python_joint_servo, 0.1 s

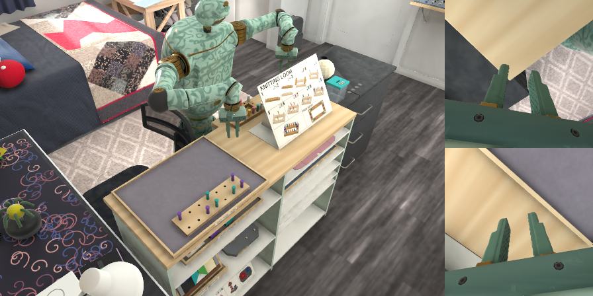R joints 116 56 -101 121 121 -109 -36, 471 -262 90, 14 -13 -98, -69 -72 0, 26. L joints 100 82 -78 136 138 -120 -144, 358 331 102, -1 0 -100, -86 -50 0, 28. Torso joints 236. Base. Camera 1181 -1167 1050, -48 56 -67, 77 64 -2
right.servo_j([2.025, 0.971, -1.763, 2.119, 2.112, -1.900, -0.631])
right.gripper.move(0.026)
left.servo_j([1.739, 1.431, -1.356, 2.376, 2.403, -2.094, -2.519])
left.gripper.move(0.028)
torso.move(0.236)
base.move(0.000, 0.000, 0.000)

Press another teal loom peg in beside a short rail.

right.servo_j([1.981, 1.057, -1.721, 2.007, 2.082, -1.898, -0.859])
left.servo_j([1.740, 1.429, -1.356, 2.376, 2.404, -2.096, -2.516])
